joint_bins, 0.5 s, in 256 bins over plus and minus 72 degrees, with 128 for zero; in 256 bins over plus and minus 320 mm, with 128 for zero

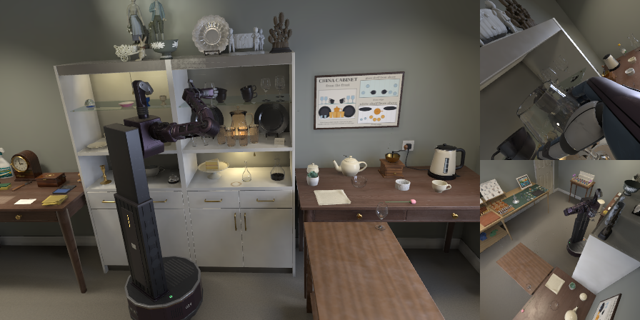R joints 117 78 -58 141 64 -81 148, 400 -215 1495, 78 62 -10, 62 -78 0, 57, tips 11 5 106, 17 77 107, 3 72 106, -11 73 102, -23 75 92. Torso joints 796. Base. Camera -1007 -1708 1790, 69 63 -35, 66 -75 -6

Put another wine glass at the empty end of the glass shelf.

128 129 128 128 128 128 128 134 128 128 128 128 128 128 128 128 128 128 128 128 128 128 128 128 100 167 135
